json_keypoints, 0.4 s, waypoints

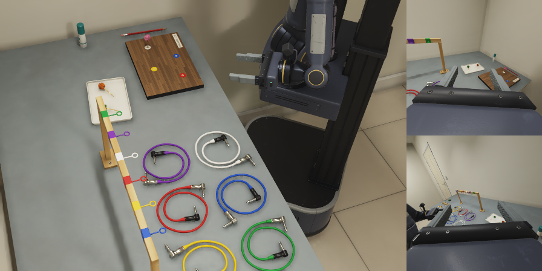R 449 65 1230, 5 100 -7, 99 -6 -16, 110. L 177 407 1050, 99 9 -14, 9 -100 2, 76. Camera -100 1527 2055, 21 -63 -75, -94 -35 4
{"right": {"points": [443.4, -54.5, 1238.8, 385.1, 68.9, 1240.9, 513.2, 61.3, 1219.8]}, "left": {"points": [59.2, 395.7, 1067.2, 182.0, 358.8, 1051.2, 172.9, 454.4, 1049.3]}}

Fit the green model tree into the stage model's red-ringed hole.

{"right": {"points": [443.5, -53.7, 1238.5, 385.2, 69.7, 1240.6, 513.3, 62.1, 1219.6]}, "left": {"points": [121.1, 455.4, 1061.0, 224.0, 397.6, 1029.5, 235.2, 441.2, 1019.7]}}
